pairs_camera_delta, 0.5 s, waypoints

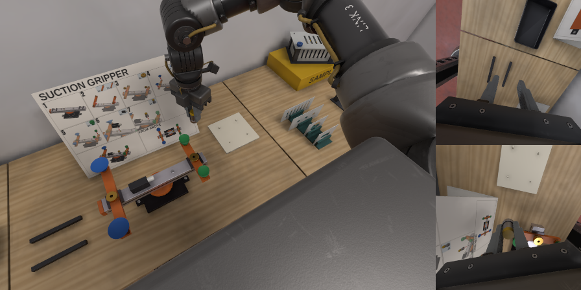R -76 -94 658, -1 55 84, 81 49 -32, 21. L -535 172 420, 0 56 83, -57 -68 46, 40. Base. Head -30 56. Camera 1523, 0 -56 -83

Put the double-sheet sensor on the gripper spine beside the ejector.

R: position x=-50 y=+108 z=-63 rotation rx=-0.4 ry=-18.0 rz=-27.5 grip=-21 | L: position x=+0 y=+0 z=+0 | base forward=+0 left=+0 turn_left=+0.0 | head pan=+0.1 tilt=+0.0
